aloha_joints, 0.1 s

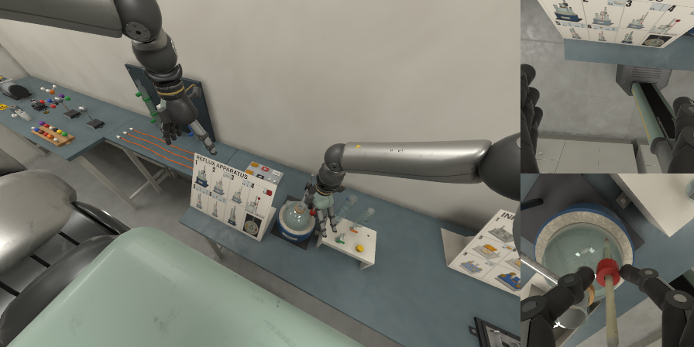R joints 99 4 -127 87 -54 12 -55, 515 -16 193, -3 0 -100, -67 -74 2, 24, tips 0 -22 145, 23 100 131, 0 20 147, -23 101 131. L joints -4 133 10 124 -65 36 -132, 399 393 488, 0 0 -100, 0 -100 0, 126, tips 0 76 145, 23 -74 147, 0 -74 147, -23 -74 147. Torso joints 929. Base. Camera 125 35 831, 57 27 -77, 43 -90 0
[-0.072, 2.328, 0.166, 2.166, -1.128, 0.637, -2.304, 1.00, 0.000, 0.076, 0.145, 0.023, -0.074, 0.147, 0.000, -0.074, 0.147, -0.023, -0.074, 0.147, 1.728, 0.065, -2.216, 1.515, -0.950, 0.217, -0.953, 0.19, 0.000, -0.022, 0.145, 0.023, 0.100, 0.131, 0.000, 0.020, 0.147, -0.023, 0.101, 0.131, 0.929, 0.000, 0.000, 0.000]

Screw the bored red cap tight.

[-0.072, 2.328, 0.166, 2.166, -1.128, 0.637, -2.304, 1.00, 0.000, 0.076, 0.145, 0.023, -0.074, 0.147, 0.000, -0.074, 0.147, -0.023, -0.074, 0.147, 1.724, 0.065, -2.214, 1.512, -0.953, 0.216, -0.940, 0.04, 0.000, -0.017, 0.145, 0.023, 0.103, 0.129, 0.000, 0.015, 0.147, -0.023, 0.103, 0.129, 0.929, 0.000, 0.000, 0.000]
